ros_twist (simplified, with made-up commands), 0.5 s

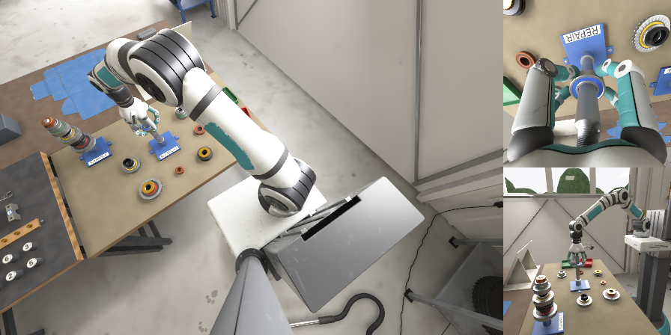R 639 287 970, 0 0 -100, 90 44 0, 54, tips 0 -33 145, 33 -11 146, 21 29 147, -20 30 147, -33 -11 146. Base. Camera -9 158 1644, 32 -21 -92, -53 -85 0

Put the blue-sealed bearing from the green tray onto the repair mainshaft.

twist: {linear: {x: 0.000, y: 0.000, z: 0.000}, angular: {x: 0.00, y: 0.00, z: 0.00}}
gripper: {position: 0.075}
thumb: {thumb_x: 0.000, thumb_y: -0.027, thumb_z: 0.002}
index: {index_x: 0.028, index_y: -0.008, index_z: 0.000}
middle: {middle_x: 0.016, middle_y: 0.021, middle_z: 0.000}
ring: {ring_x: -0.017, ring_y: 0.020, ring_z: -0.001}
little: {little_x: -0.024, little_y: -0.008, little_z: 0.000}
cmd_vel: {linear: {x: 0.000, y: 0.000}, angular: {z: 0.000}}
